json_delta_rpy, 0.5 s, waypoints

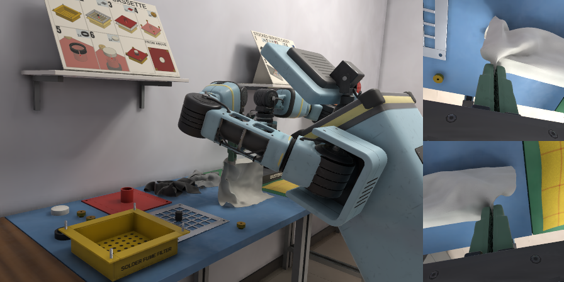R 492 -112 174, 0 0 -100, 0 -100 0, 2. L 492 73 178, -1 -1 -100, 1 -100 1, 2. Base. Camera -237 998 410, 66 -74 -15, -74 -67 4

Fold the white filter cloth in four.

{"right": {"position": {"x": 30.2, "y": -0.2, "z": -28.5}, "rotation": {"roll": 0.0, "pitch": -0.1, "yaw": 0.0}, "grip": 0.00}, "left": {"position": {"x": 30.6, "y": 0.9, "z": -28.4}, "rotation": {"roll": 0.0, "pitch": -0.1, "yaw": 0.0}, "grip": 0.00}, "base": {"forward": -0.2, "left": 0.2, "turn_left": 0.0}}
